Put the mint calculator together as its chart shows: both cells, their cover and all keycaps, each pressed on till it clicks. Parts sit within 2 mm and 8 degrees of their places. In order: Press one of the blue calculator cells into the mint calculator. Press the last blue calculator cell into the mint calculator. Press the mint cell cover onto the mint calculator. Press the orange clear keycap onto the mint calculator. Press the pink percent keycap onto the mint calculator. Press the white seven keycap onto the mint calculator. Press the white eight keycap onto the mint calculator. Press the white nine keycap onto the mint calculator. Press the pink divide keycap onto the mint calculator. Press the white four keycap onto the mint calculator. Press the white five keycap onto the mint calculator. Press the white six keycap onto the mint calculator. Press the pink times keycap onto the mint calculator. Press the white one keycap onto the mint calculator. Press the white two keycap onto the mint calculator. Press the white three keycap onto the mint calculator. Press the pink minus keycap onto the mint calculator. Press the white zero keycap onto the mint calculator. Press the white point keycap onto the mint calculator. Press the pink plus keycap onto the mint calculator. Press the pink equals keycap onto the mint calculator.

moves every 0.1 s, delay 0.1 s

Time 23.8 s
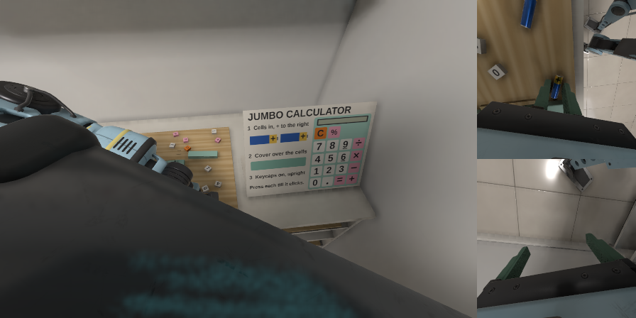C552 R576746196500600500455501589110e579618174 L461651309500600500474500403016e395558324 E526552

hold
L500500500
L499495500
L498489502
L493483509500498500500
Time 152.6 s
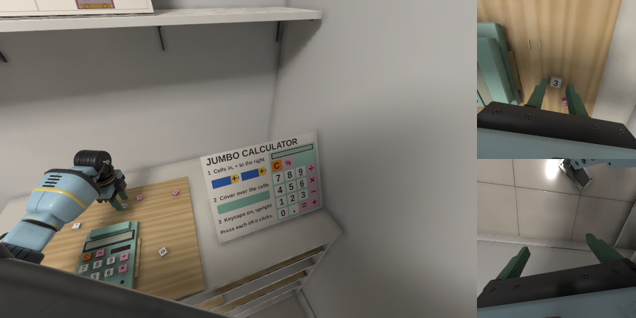C541 R582750213500600500435501576110e591622193 L388651359500600500493500600038e387598282 E512541

L500501500
hold
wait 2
L500504499500499500500
L500508499500498500500
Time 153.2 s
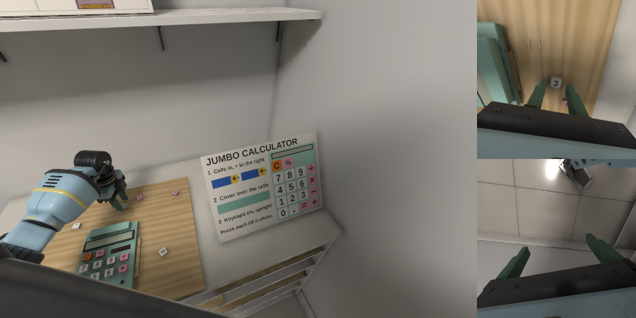C541 R582750213500600500435501576110e591622193 L388651359500600500493500600038e387598282 E512541

L501510499
L501509500
L500507500
L500504500500500500462
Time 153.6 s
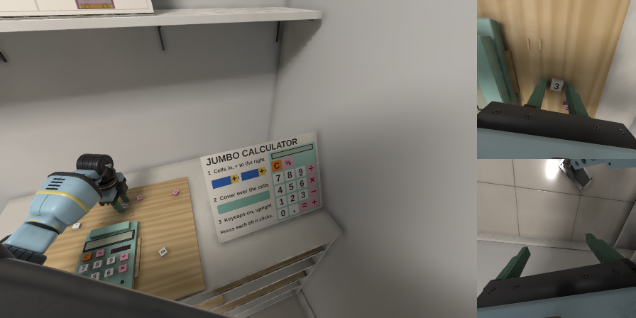C541 R582750213500600500435501576110e591622193 L388655358500600500491500600038e388599281 E512541

hold
hold
hold
hold
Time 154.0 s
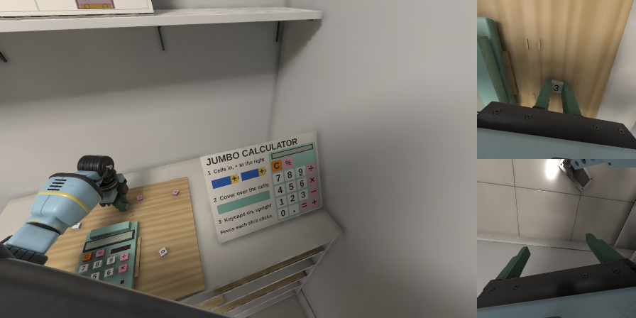C541 R582750213500600500435501576110e591622193 L388656359500600500491500600021e388599281 E512541

L500495500
L501489497500501500500
L503482488500507500500
L507479476500514500500
L512480460500523500500
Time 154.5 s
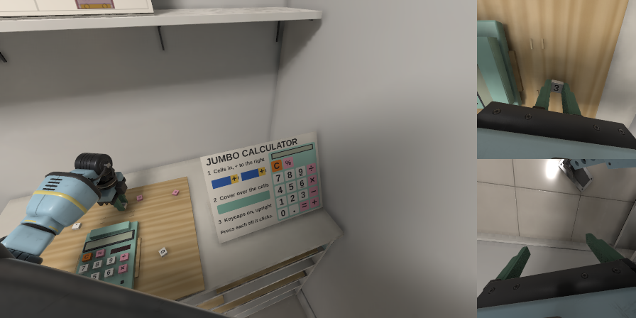C541 R582750213500600500435501576110e591622193 L389650355500600500498500600021e383598276 E512541

L516486447500530500500
L518492439499535500500e470491452
L519497437499536500500e473488452
L519500437499536500500e476483454
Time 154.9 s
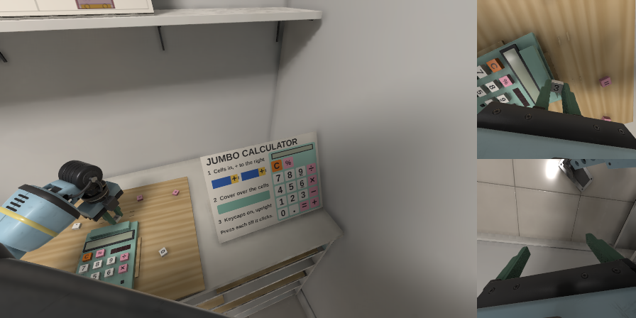C541 R582750213500600500435501576110e591622192 L396645332499600501542500591021e371594256 E512541

L519500437499536500500e478479456
L518500438499536499500e482478458
L517502441499534499500e487481460
L515502451500529500500
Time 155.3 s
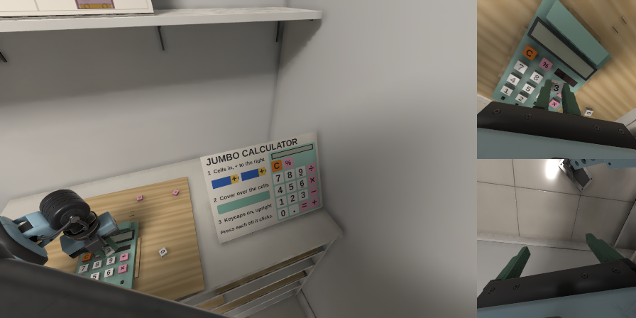C541 R582750212500600499435501576110e591622192 L403645309500600500578500562021e364588242 E512541

L512505462500522500500
L507507477500514500500
L503507489500507500500
L501506496
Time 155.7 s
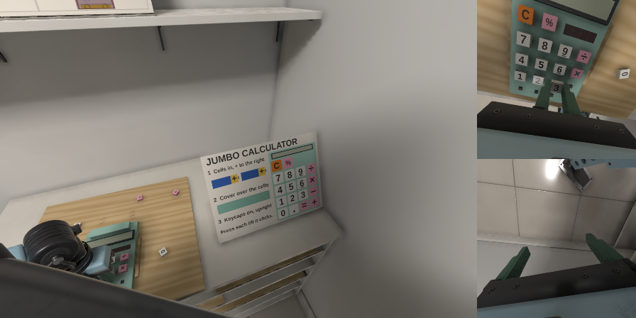C541 R582750213500600500435500576110e591622193 L409647292500600500595500531021e362583231 E512541

L500504499
hold
hold
hold
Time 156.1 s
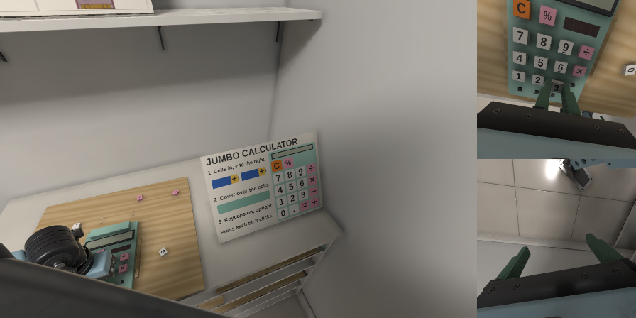C541 R582750213500600500435501576110e591622193 L409648291500600500595500530021e362583231 E512541

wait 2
L500503501
L499505501
L499506501
L500506500
L500507500
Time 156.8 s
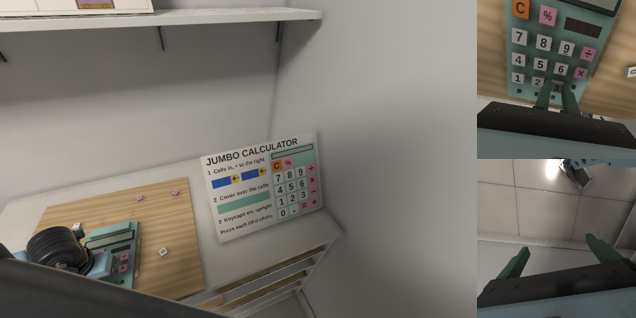C541 R582750213500600500435501576110e591622193 L408650292500600500595500530021e362584231 E512541

L500508500
L500509500
L500511500
L500507500
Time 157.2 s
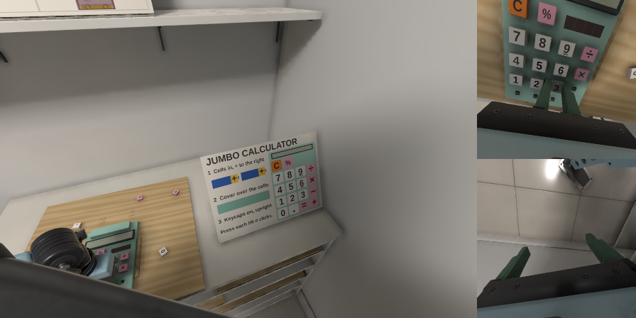C541 R582751213500600500435500576110e591622193 L408652292500600500595500530021e363585232 E512541

L500502500
hold
L500501500
hold
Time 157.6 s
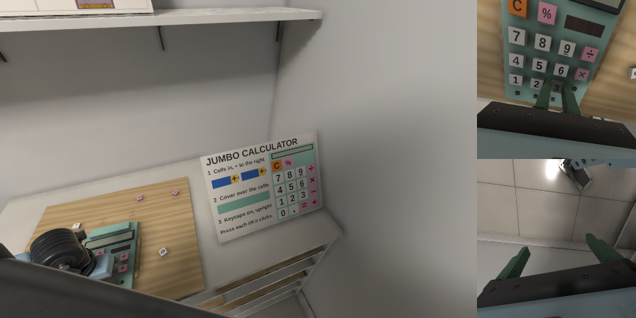C541 R582750213500600500435501576110e591622193 L409652292500600500595500530021e363584231 E512541

hold
L500501500500500500510
L500501500500500500505
hold
hold
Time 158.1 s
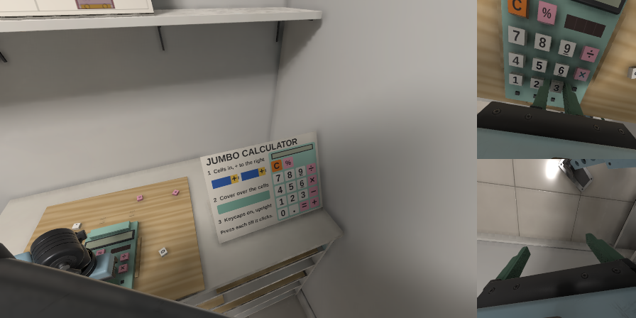C541 R582750213500600500435501576110e591622193 L409652292500600500595500530026e363584231 E512541

L500497500
L500492500
L500488500
L499487500
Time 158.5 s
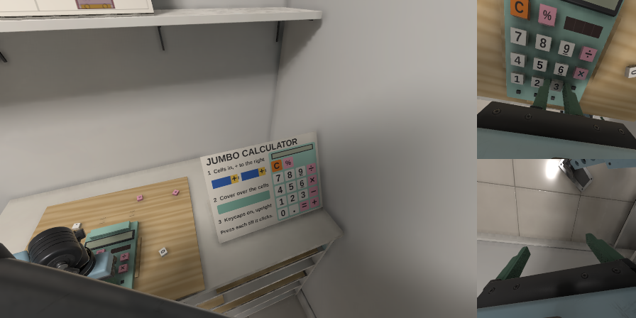C541 R582750213500600500435501576110e591622193 L408650292500600500595500530026e362584231 E512541

L492490499500495500512
L480495498500488500500
L466499496500480500500
L452500495500472500500
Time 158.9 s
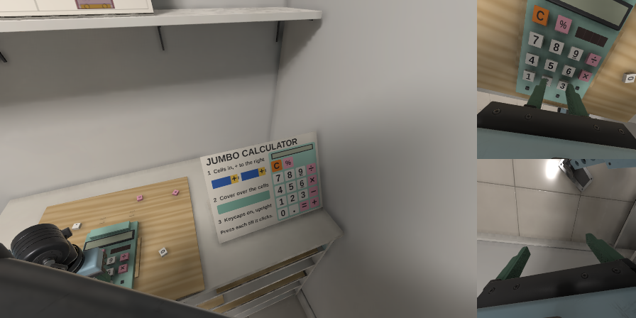C541 R582750213500600500435501576110e591622193 L400646291500600500589500546038e363583224 E512541

L443500494500467500500
L439501494500465500500
L439501494500465501500
L439500494500465501500
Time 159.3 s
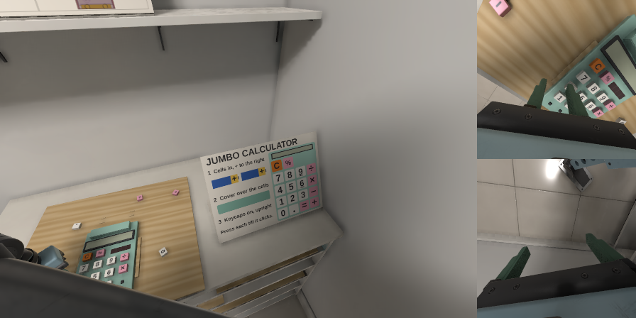C541 R582750213500600500435500576110e591622193 L375646288500600500555500583038e368586211 E512541

L440500494500465500500
L442501494500466500500
L448503495499470501500
L457506496499475501500
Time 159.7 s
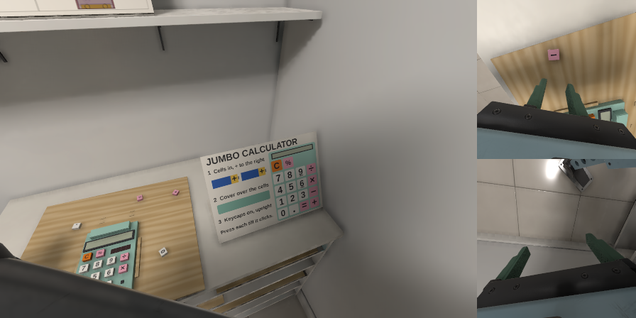C541 R582750213500600500435501576110e591622193 L353646285501600500514500599038e370588210 E512541

L471508498500483501500
L484509499500491501500
L493508500500496501500
L498506501
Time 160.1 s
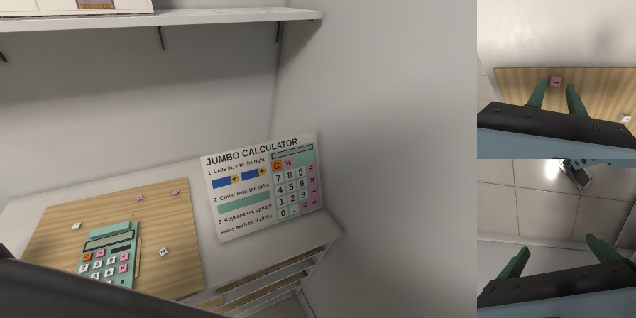C541 R582750213500600500435501576110e591622193 L343650284500600500492500600038e370590212 E512541

hold
L500501500
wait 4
L502503499
L504506498500499499500
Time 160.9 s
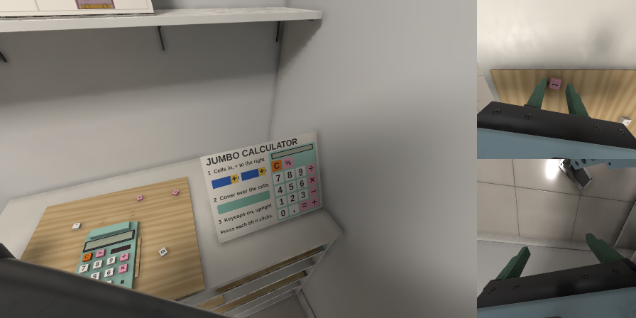C541 R582750213500600500435501576110e591622193 L342651285499600500491500600038e371590213 E512541

L503509499
L501510500
L500508500
L500504500500500500462
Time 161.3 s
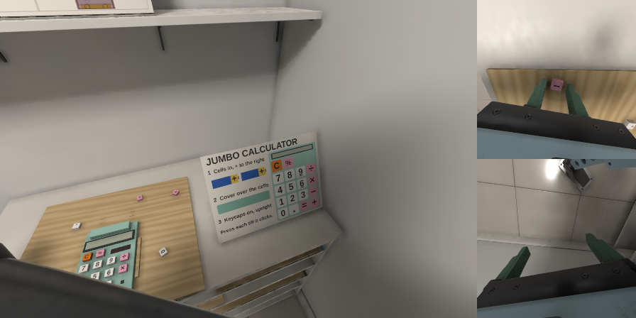C541 R582750213500600500435501576110e591622193 L343654284500600500490500600038e371591213 E512541

hold
hold
hold
hold
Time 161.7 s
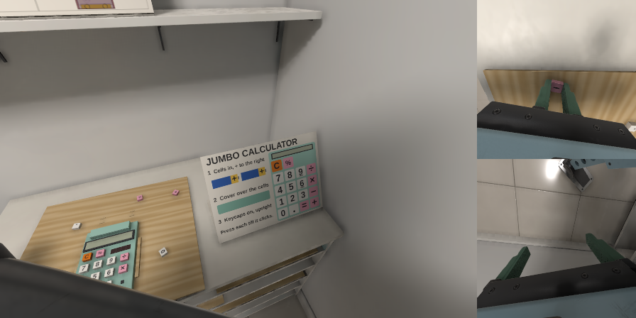C541 R582750213500600500435501576110e591622193 L343656284500600500490500600021e371592213 E512541

L500495500
L502489500500502501500
L511483502500506500500
L522481503500511500500
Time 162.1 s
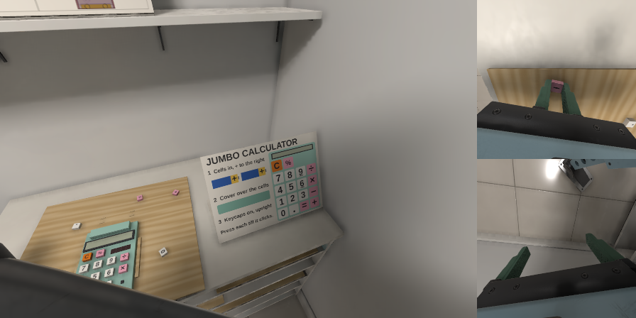C541 R582750213500600500435501576110e591622193 L344652284500600500493500600021e371591212 E512541

L537485505500519500500
L549491506500526500500
L555496507500529499500
L557499508500530499500
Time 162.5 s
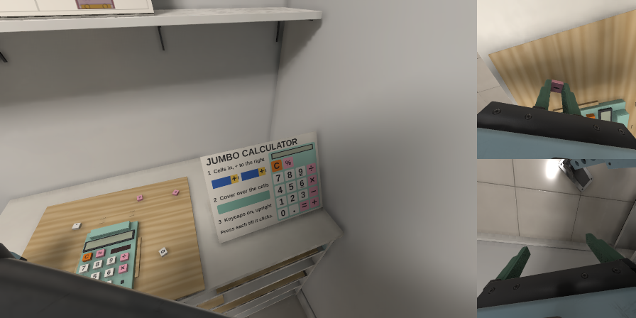C541 R582750213500600500435501576110e591622193 L361647287499600500524500597021e370588210 E512541

L558500508500530499500
L558500508500530500500
L558500508500530500500e488493525
L557500508500530499500
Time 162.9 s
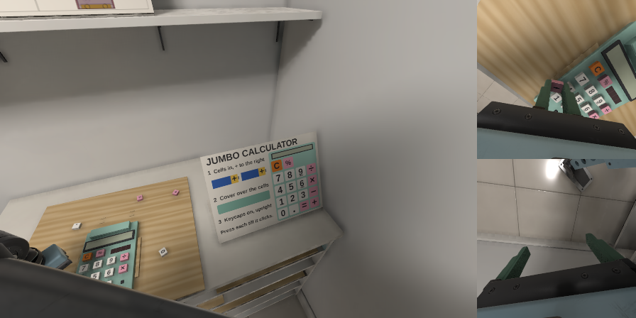C541 R582750213500600500435501576110e591622193 L389647290499600500568501574021e366586217 E512541

L556500508500529499500
L554501507500528499500
L544501506500523499500
L534501505500518499500
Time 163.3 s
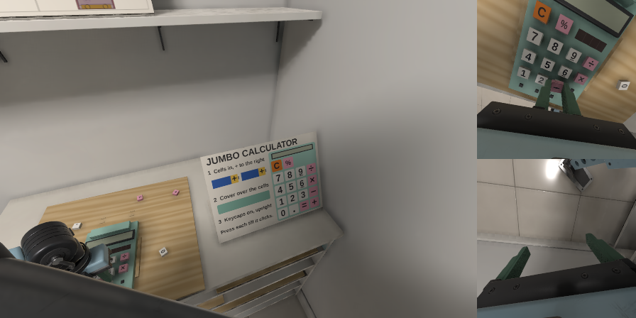C541 R582751213500600500435501576110e591622193 L409647293500600500590500544021e363585230 E512541

L521503503500511499500
L511504502500506500500
L504503501
L501502500
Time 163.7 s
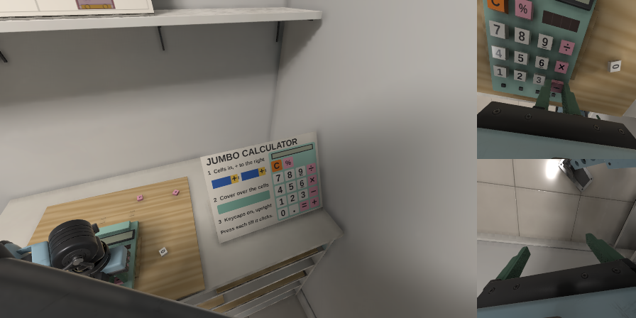C541 R582751213500600500435501576110e591622193 L417648294500600500595500530021e364587239 E512541

hold
hold
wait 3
L499502501
L499505501
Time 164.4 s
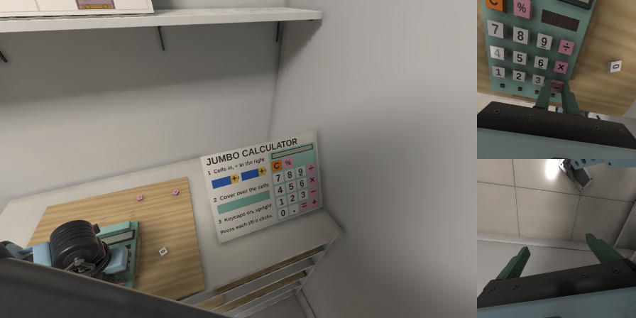C541 R582751213500600500435501576110e591622193 L417649294500600500595500530021e364587239 E512541

L500506501
L500506501
L500507500
L500508500
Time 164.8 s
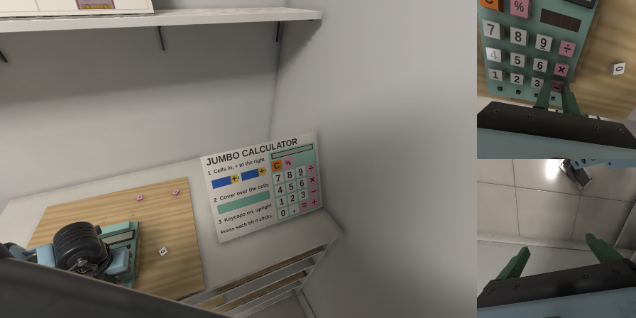C541 R582751213500600500435501576110e591622193 L417651295500600500595500530021e364588239 E512541

L500509500
L500511500
L500507500
L500503500
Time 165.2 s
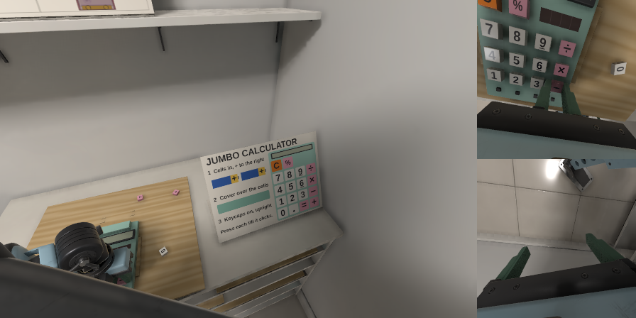C541 R582751213500600500435500576110e591622194 L417652295499600500595500530021e364589240 E512541

L500502500
hold
hold
hold
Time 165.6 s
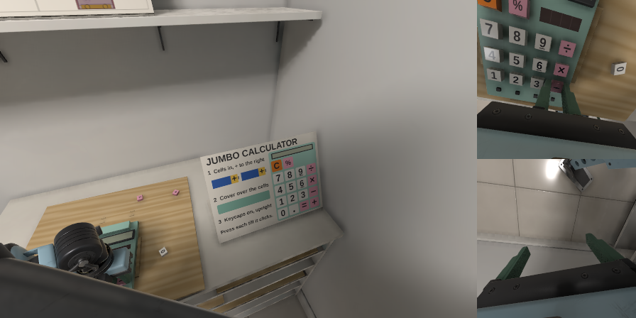C541 R582751213500600500435501576110e591622193 L417652295500600500595500530021e364588239 E512541

L500500500
hold
hold
hold
L500500500500500500510
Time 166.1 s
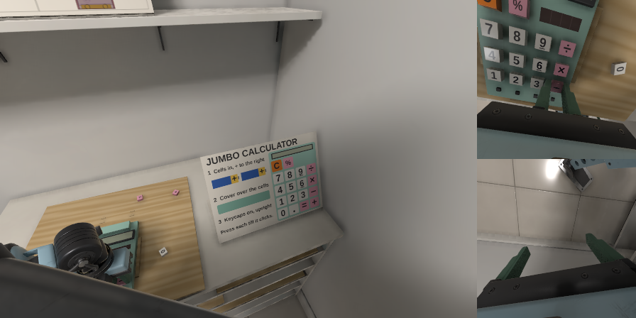C541 R582751213500600500435501576110e591622193 L417652295500600500595500530021e364588239 E512541

L500500500500500500505
hold
L500496500
L500492500
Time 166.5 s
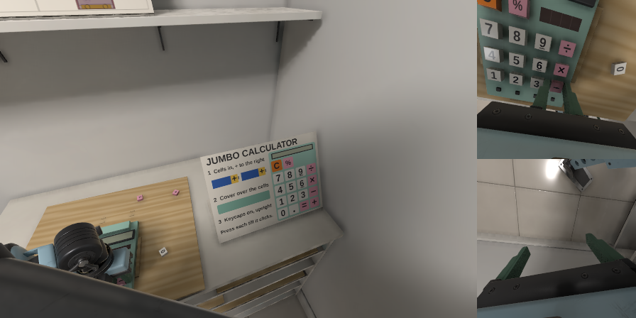C541 R582751213500600500435501576110e591622193 L417652295500600500595500531026e364588239 E512541

L500489500
L501488500500501500512
L504491504500507500500
L509496510500514500500
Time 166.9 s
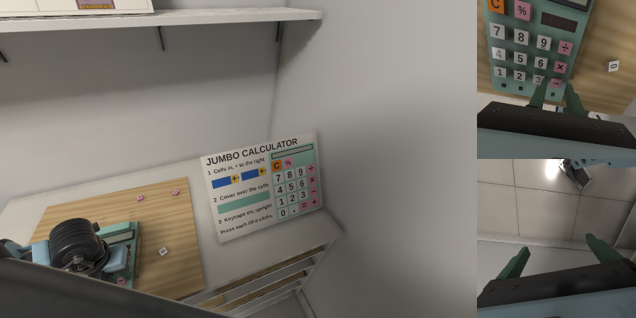C541 R582751213500600500435501576110e591622193 L417647295500600500596500529038e363587240 E512541

L515499516500524500500
L521500521500532500500
L523500524500536500500
L524500524500537500500
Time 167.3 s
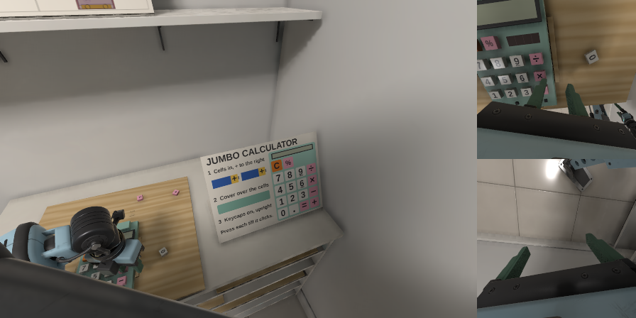C541 R582751213500600500435501576110e591622193 L426646304500600500599500483038e367590254 E512541

L524501523501536500500
L523501523501535499500
L520503520500530499500
L516506516500524500500
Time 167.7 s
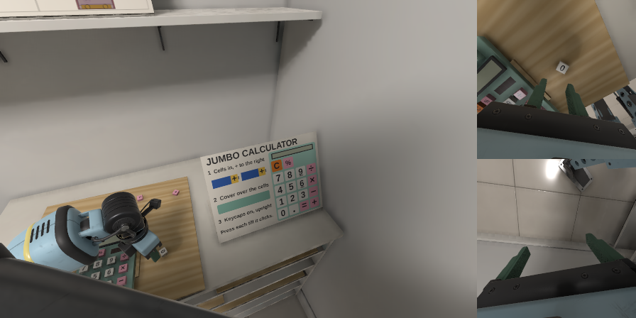C541 R582751213500600500435501576110e591622193 L435647313500600500578500438038e375595266 E512541

L510509510500516500500
L505509505501508500500
L502507501501503500500
L500505500
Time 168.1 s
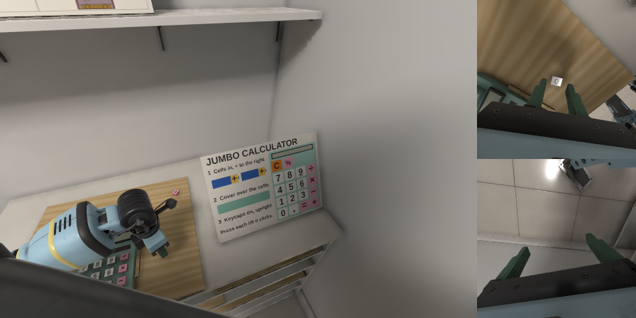C541 R582751213500600500435501576110e591622193 L438650316500600500567500426038e378597269 E512541

hold
hold
L500500500
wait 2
L500503501
L501507501
